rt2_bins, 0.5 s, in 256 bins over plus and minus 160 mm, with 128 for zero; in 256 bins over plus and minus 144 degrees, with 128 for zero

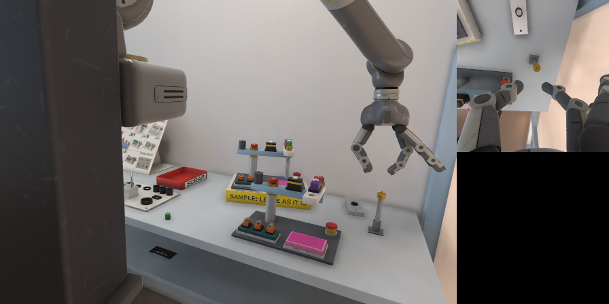R 489 -526 200, -2 -6 -100, -17 -98 7, 36, tips 0 -31 176, 30 124 157, 0 28 178, -30 125 157. Base. Camera -338 -290 385, 95 22 -21, 23 -97 4

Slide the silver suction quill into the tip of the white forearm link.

0 136 115 106 128 128 128 196 128 128 128 128 128 128 128 128 128 128 128 128 128 128 128
